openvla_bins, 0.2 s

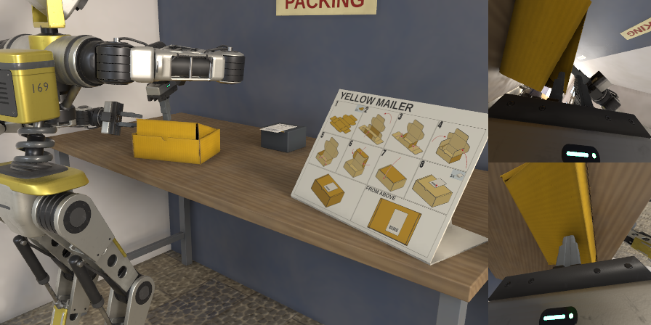R -250 -148 1542, 8 88 47, -35 46 -81, 0. L -357 -141 1599, 95 10 -28, 11 -99 2, 20. Base. Camera 438, -1 -96 -29

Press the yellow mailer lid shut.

127 139 128 128 128 128 1 102 124 138 128 128 128 53 128 128 128
